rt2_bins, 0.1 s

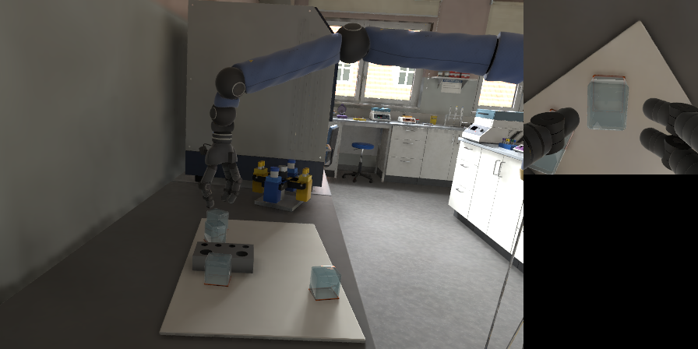R 990 -325 112, 0 0 -100, -64 -77 0, 58, tips 0 -41 177, 15 39 178, -15 39 178. Base. Camera 934 781 463, -6 -97 -24, -100 5 7

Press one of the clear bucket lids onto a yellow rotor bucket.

0 128 129 119 128 128 129 158 128 128 128 128 128 128 128 128 128 128 128 128
